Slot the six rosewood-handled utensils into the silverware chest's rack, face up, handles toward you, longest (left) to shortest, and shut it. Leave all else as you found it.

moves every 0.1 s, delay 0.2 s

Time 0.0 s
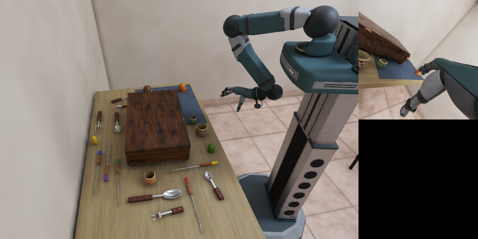C540 R568688505459588524430453554096t515488623i521606624m504606625e560592515

hold
R494497487498494497500
R484492467496485493500
R477488452495479491500
R477486446496477491500
R481485446497476492500
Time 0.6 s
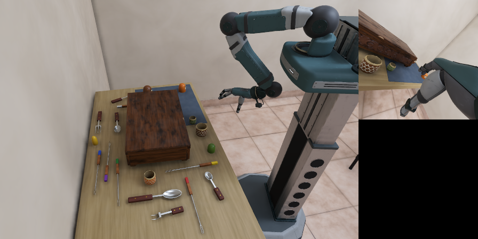C540 R564686496462591515420460545096t515488623i521606624m504606625e555587509

R484484445498476492500
R485484444499477493500
R487483443500477494500
R489482443501478495500
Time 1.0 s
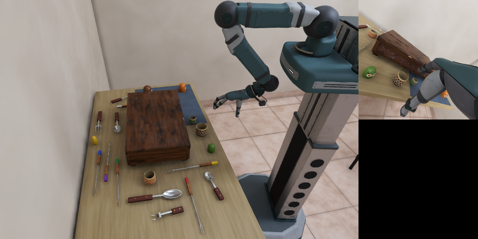C540 R556679473472596501405472516096t515488623i521606624m504606625e544570482

R490481444501479495500
R490480444501480495500
R492479443501481495500
R493477444502482495500
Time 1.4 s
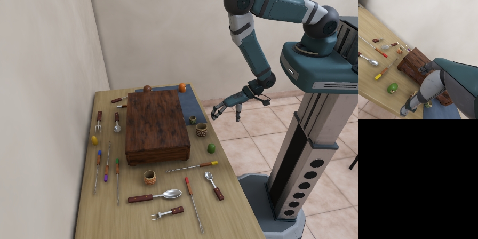C540 R551672449480598494403480484096t515488623i521606624m504606625e547551455

R494476445502483495500
R495477449502486495500
R496479455501489495500
R497484466501492496500
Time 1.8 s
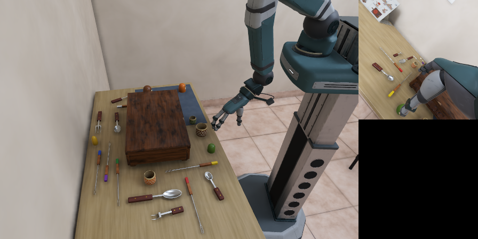C540 R548662426489599494410487459096t515488623i521606624m504606625e561529438

R499490479501495498500
R500495489500498499500
hold
hold
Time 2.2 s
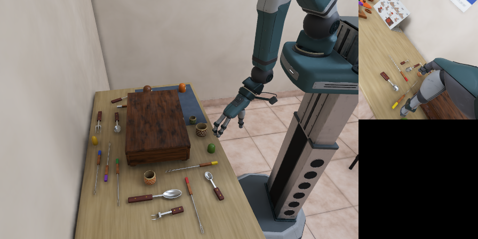C540 R547656414494600495414492450096t515488623i521606624m504606625e572518434

R500500500500500500500
hold
Rt504500500i500499500m500499500
Rt515506501i501500500m500486501
Rt515516502i501486503m500484501
Rt512528504i502484504m499487502
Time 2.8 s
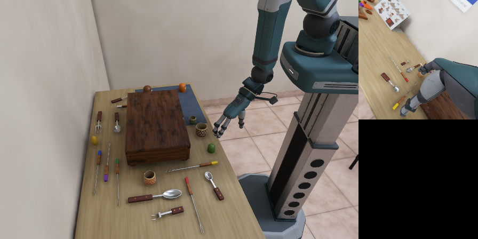C540 R547656413495600495414493450096t516488623i521605624m504606625e573518433

Rt508528502i503484503m499485499
Rt506527499i502484501m500485498
Rt507518498i500484501m501485498
Rt507512497i499484499m501485496
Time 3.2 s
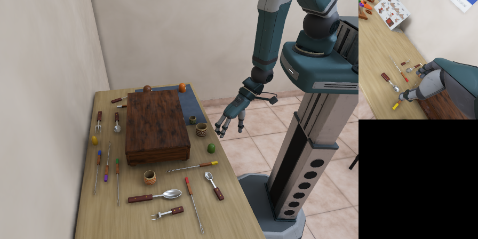C540 R547656413495600495414493450063t532512627i523590628m503589627e573518433

Rt506507498i498484499m501486496
Rt506504498i498485498m501486495
Rt506502498i498485496m500487494
Rt506501498i499485496m500487493
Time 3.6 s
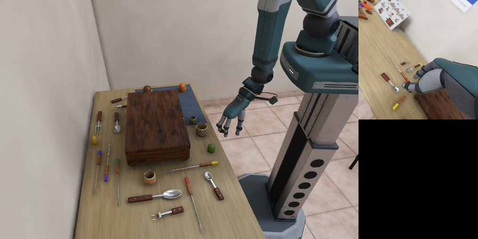C540 R547656413495600495414493450024t540531624i523570628m504569622e573518433

Rt506501498i499486495m500488493
Rt506501498i499489495m500489492
Rt506500498m500489491 B504500501
Rt506500498i499496497m501490491 B513500502
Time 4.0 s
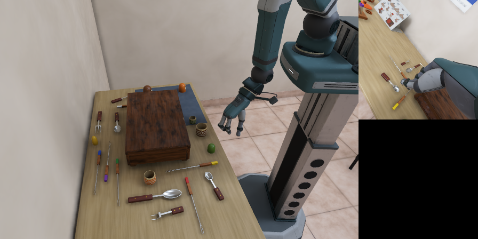C540 R547656413495600495414493450004t548533622i521552623m505553615e573518433

Rt505500498i500496496m501491490 B526500505
Rt505501498m500492490 B538500507
Rt505501498i500497496m500492489 B548500510
Rt505500498i500497497m500493489 B556501511
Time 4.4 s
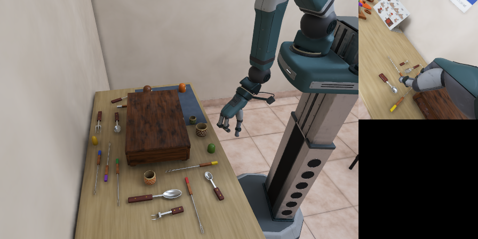C540 R543656413494600495414492449000t555533619i520544618m505540603e568518433

Rt505500498m500494489 B562501513
Rm500495489 B565501511
Rm500497491 B564501511
Rt501501499m500499493 B561501511
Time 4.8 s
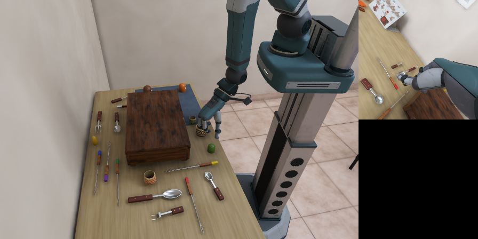C540 R521656410495600494416492446000t561534617i521540614m505531590e546518431

Rm500501495 B555501510
Rt501501499m500502496 B547500508
Rm500502496 B536500506
Rm500502496 B524500504
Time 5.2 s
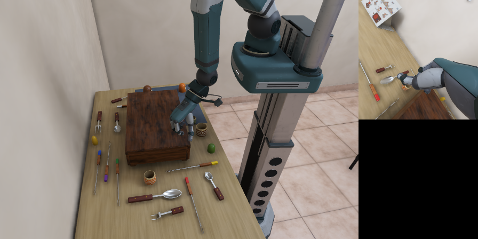C540 R497656407495600494418493444000t563535616i520539614m505528579e521518429

Rt501500500m500502496 B511500503
Rm500502496
Rm500502497
Rm500503497
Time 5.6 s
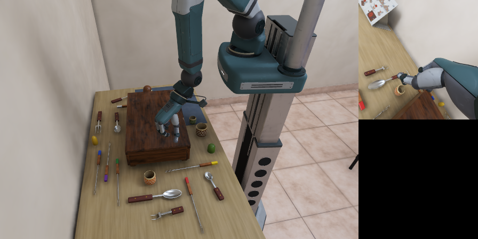C540 R486657405495600494418493443000t564535615i520539614m505531574e510518428

Rm500503497
Rm500503497
Rm500503497
Rm500503497
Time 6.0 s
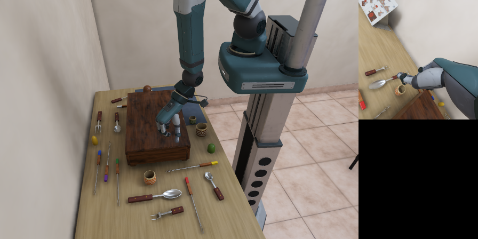C540 R486656405495600494419493442000t564535615i520539614m505534570e510518428

Rm500503497
Rm500503497
R499500501500501500500
R484497516498512495500
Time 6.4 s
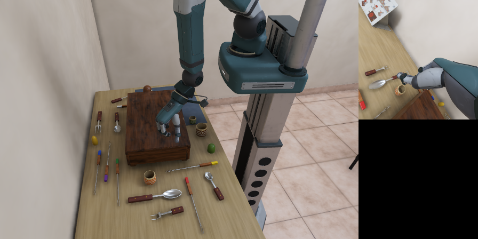C540 R487656405495600494419493442000t564535615i520539614m505538566e510518428

R465494536496526490500
R454493548494533488500
R451493552494535488500
R451492553494534488500
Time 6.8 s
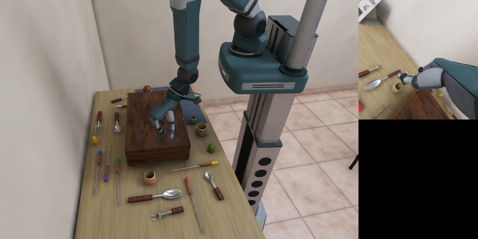C540 R480655412501600491409497459000t564535615i520539614m505540564e508516434

R453492553493534489500
R452492554493533490500
R452493555493532490500
R453493555493531490500
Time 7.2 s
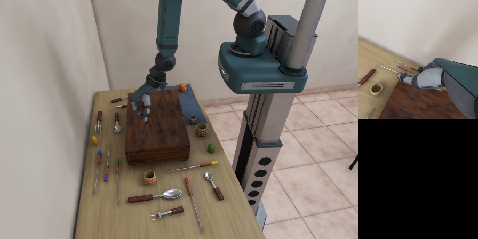C540 R461652432511597478401513507000t564535615i520539614m505540564e504513451

R454493555493531491500
R454493555493530492500
R454493554493529492500
R454493554493528492500
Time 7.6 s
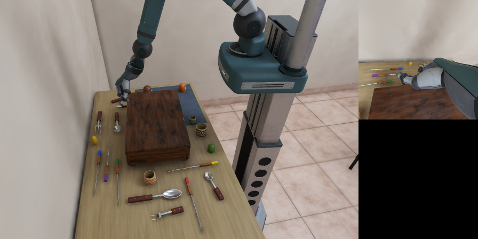C540 R441649453511592462418530548000t564535615i520539614m505540564e500514464

R455493553494527492500
R456493552494527493500
R456493551494526493500
R461494546495523494500
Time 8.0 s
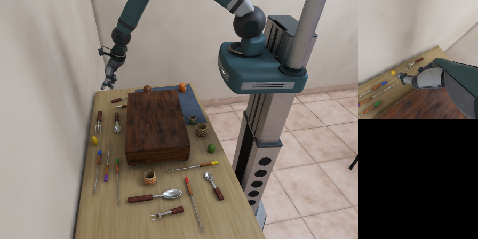C540 R421646474503586449448545573000t564535615i520539614m505540564e495522475

R466495539496520495500
R476496527497514497500
R486497516499508498500
R494498507
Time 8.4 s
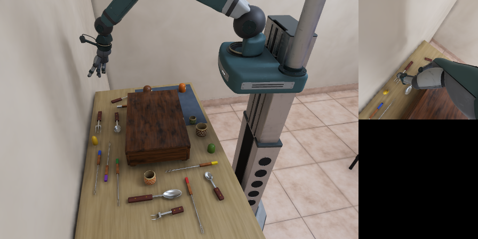C540 R404643494493582443481555582000t564535615i520539614m505540564e488535484

R498499502500501500500
hold
hold
hold
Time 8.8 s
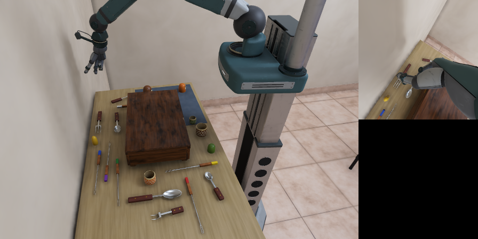C540 R400642498490581443488556582000t564535615i520539614m505540564e486539486

R500503500e500503500
R500508500e500508500
R500514500e500513500
R500518500e500517500
R500522500e500520500
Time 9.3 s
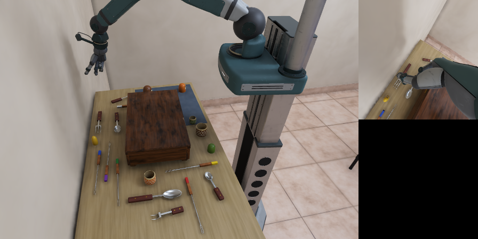C540 R400645498490582443488556582000t564535615i520539614m505540564e486541486

R500523500e499521500
R500520500e500520500
R500520500e500520500
R500519500e500520500
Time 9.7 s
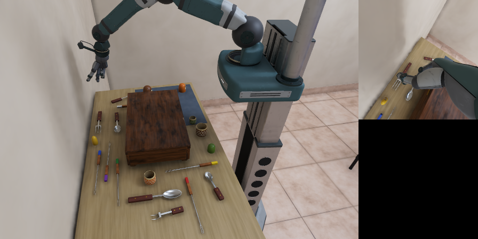C540 R400654498490582443488556582000t564535615i520539614m505540564e486549486

R500519500e500519500
R500518500e500519500
R500520500e500520500
R500520500e500520500
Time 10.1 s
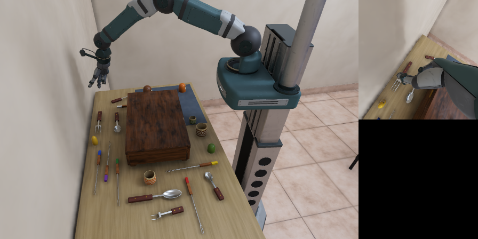C540 R400663498490582443488556582000t564535615i520539614m505540564e486558486

R500519500e500519500
R500518500e500519500
R500518500e501519500
R500520500e500520500
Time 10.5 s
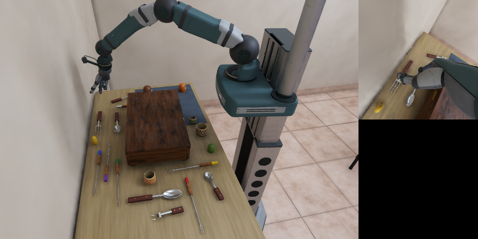C540 R400671498490582443488556582000t564535615i520539614m505540564e486566486

R500520500e500520500
R500521500e500520500
R500519500e500519500
R500518500e500518500
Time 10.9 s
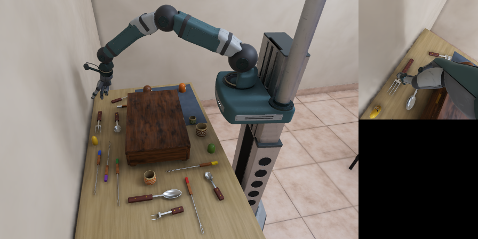C540 R400680498490582443488556582000t564535615i520539614m505540564e486575486

R500518500e500518500
R500518500e501518500
R500518500e501519500
R500520500e501520500
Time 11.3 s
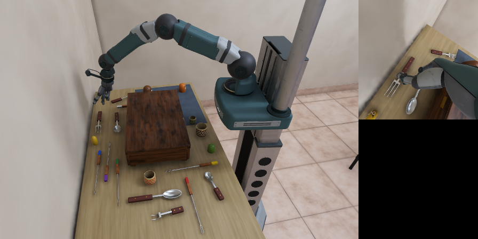C540 R400688498490582443488556582000t564535615i520539614m505540564e486583486

R500520500e500520500
R500520500e500520500
R500518500e501519500
R500514500e502517500
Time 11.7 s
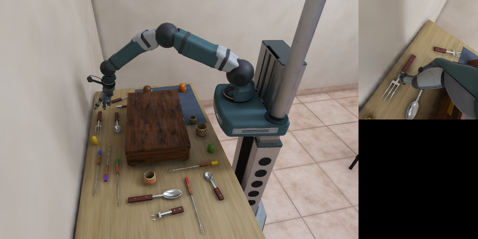C540 R400696498490582443488556582000t564535615i520539614m505540564e486591486

R500509500e501511500
hold
hold
R490514509500501500500t501498500
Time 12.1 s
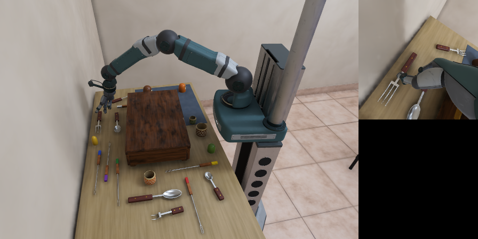C540 R400701498490582443488556582000t564535615i520539614m505540564e486598486

R480527518500502500500
R479533518500502500500
R484529513
R492524507t501499500
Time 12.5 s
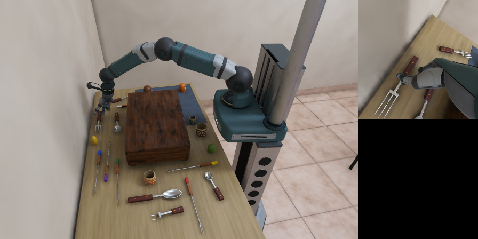C540 R394709503490582443490556582000t565534615i520539614m505540564e484607487

R497520504
R499512502
R500504500t501499500
Ri501502501
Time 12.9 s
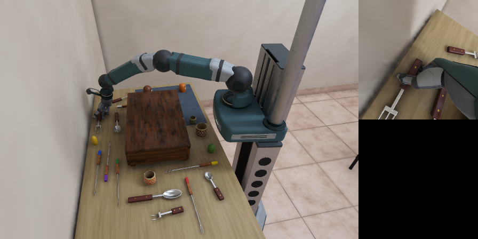C540 R391718505489582443490556582000t566533615i520539613m505540563e481621489

Ri501503502
Rt491496504i502504503
Rt491495504i502505503
Rt490504503
Rt490511502i502505503
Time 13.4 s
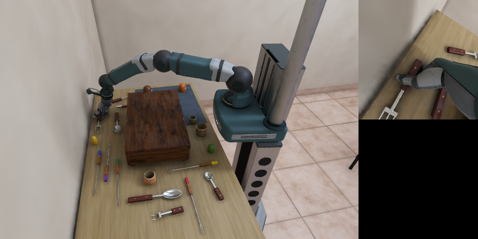C540 R391718506488582443489556582000t562530617i520538613m505540563e481622490

Rt490511501
Rt490511501
Rt490511501i502505503
Rt489511501
hold
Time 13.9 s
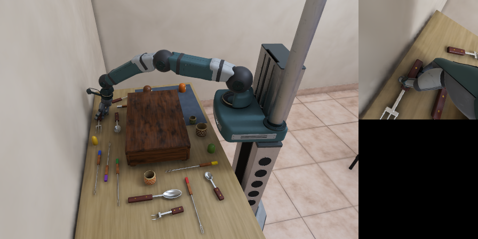C540 R391717505488582444489556582000t555533620i520539614m505540564e481621490

Rt491508501
Ri501503502
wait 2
R502494500
R502481500
R500467500
R500462500
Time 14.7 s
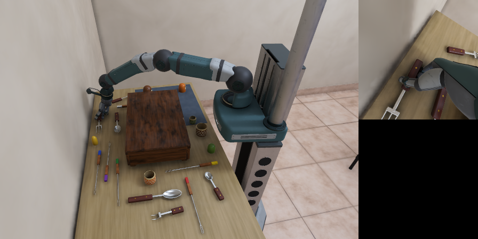C540 R391717505488582443490556582000t553534620i521542615m505540564e481620489

R500474500t492507501i500499499
hold
hold
R500500499i499498499
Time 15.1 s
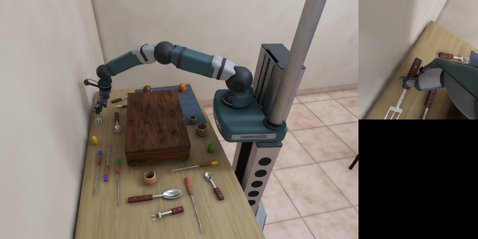C540 R391704505488582443490556582000t553535620i522543616m505540564e483611489

R502496502500499500500
R511481514501493498500
R521465526502486497500
R528458533502482496500
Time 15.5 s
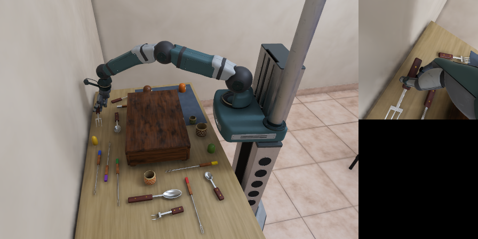C540 R391703506489582443489556582000t553535621i521543615m505540564e483611489

R532461535502480495500
R535467536501479494500
R539473536500479493500
R543479535499479493500
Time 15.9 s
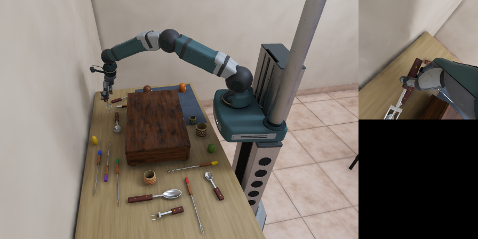C540 R403687518507583445473554579000t553536621i521542615m505540564e489599495

R546486534498479494500
R548492534498479494500
R550498533497479495500
R551504530497480496500
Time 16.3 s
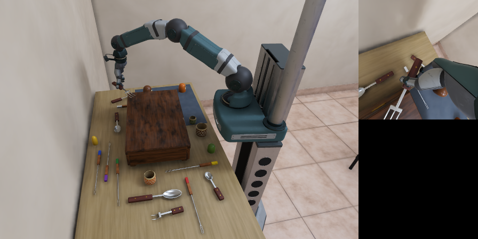C540 R422678534531581451455558568000t553536621i521542615m505540564e496591502

R553509527497481497500
R553514525497482498500
R552518523497484499500
R552523520499485500500
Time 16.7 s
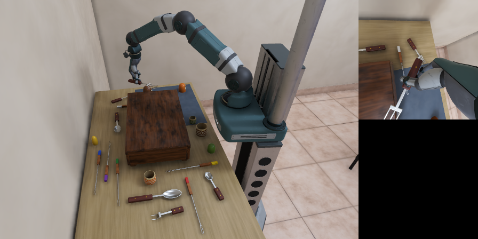C540 R445679547549577460441563550000t553536621i521542615m505540564e505585509

R551527516500486502500
R550531512502488503500
R548533509503490504500
R542532506504492504500
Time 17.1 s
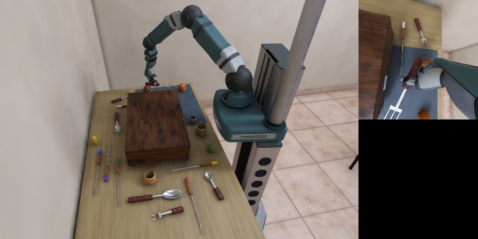C540 R468689556557577470431564534000t553536621i521542615m505540564e513581514

R535528504504494503500
R523520502503496502500
R513511501502498502500
R505505500
